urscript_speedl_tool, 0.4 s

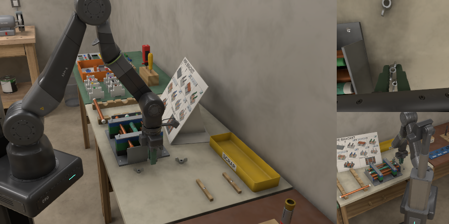R -48 679 955, 0 100 0, 36 0 -93, 12. Base. Camera 724, 1 45 89, 100 -2 0

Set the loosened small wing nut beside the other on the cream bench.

speedl(in_tool([0.000, 0.000, 0.064, 0.00, 0.00, 0.00]), a=5)
rq_move(255)
set_base([0.000, 0.000, 0.000])
